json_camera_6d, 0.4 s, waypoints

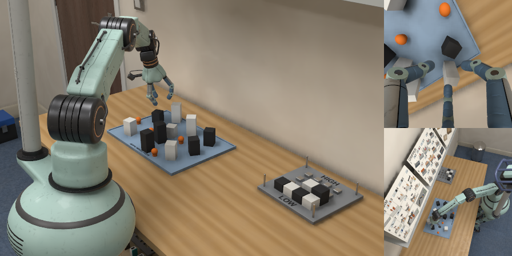R -129 -121 2014, 18 81 55, 46 -57 69, 54, tips 0 -35 146, 30 17 147, -31 18 147. Base. Camera 897, -3 -90 -44
{"arm": {"position": [-0.129, -0.121, 2.014], "rotation": [-0.871, -0.126, 0.474, 0.456, -0.566, 0.687], "gripper": 0.054, "thumb": [0.000, -0.035, 0.146], "index": [0.030, 0.017, 0.147], "middle": [-0.031, 0.018, 0.147]}, "base": [0.000, 0.000, 0.000]}

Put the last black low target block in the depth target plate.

{"arm": {"position": [-0.144, -0.124, 2.033], "rotation": [-0.880, -0.119, 0.459, 0.438, -0.576, 0.690], "gripper": 0.054, "thumb": [0.000, -0.035, 0.146], "index": [0.030, 0.017, 0.147], "middle": [-0.030, 0.018, 0.147]}, "base": [0.000, 0.000, 0.000]}
